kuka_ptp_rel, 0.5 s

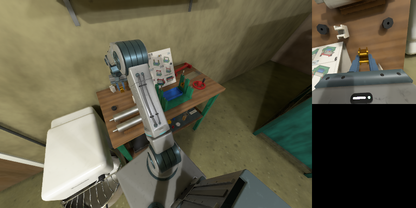R joints 11 34 7 86 -4 59 11, 624 -66 105, 1 0 -100, 26 97 0, 25. Torso joints 478. Base. Head -38 50. Camera -16 102 635, 51 -40 -76, -62 -78 0

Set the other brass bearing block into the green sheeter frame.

PTP_REL {A1 12.01, A2 -13.24, A3 -1.12, A4 12.90, A5 1.41, A6 -0.01, A7 -16.73}
GRIP(15.0)
